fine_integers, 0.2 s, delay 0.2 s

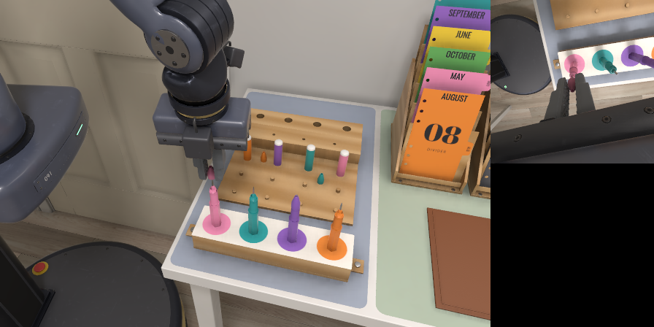R 443 -47 152, 0 13 -99, 100 -3 -1, 12. Base. Camera 535 -436 537, -8 72 -69, 100 10 -2
44293,-4672,15194,-21849,-21143,-1410,1190,0,0,0

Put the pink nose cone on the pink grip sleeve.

44187,-4715,13493,-21854,-21137,-1409,945,-19,-2,0
